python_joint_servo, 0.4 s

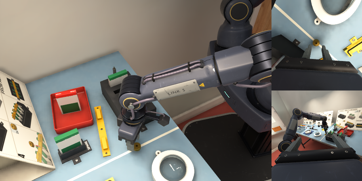R joints 18 -50 -10 139 57 79 91, 222 -141 1185, 55 82 -15, 81 -57 -13, 110. L joints 6 47 13 74 -34 63 -16, 584 218 887, 4 1 -100, 57 82 3, 35. Torso joints 480. Camera 653 658 1603, -13 -67 -73, -97 22 -3
right.servo_j([0.320, -0.867, -0.174, 2.428, 0.990, 1.373, 1.590])
right.gripper.move(0.110)
left.servo_j([0.099, 0.813, 0.219, 1.287, -0.589, 1.104, -0.280])
left.gripper.move(0.035)
torso.move(0.480)

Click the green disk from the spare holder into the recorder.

left.servo_j([0.090, 0.785, 0.253, 1.299, -0.684, 1.043, -0.498])
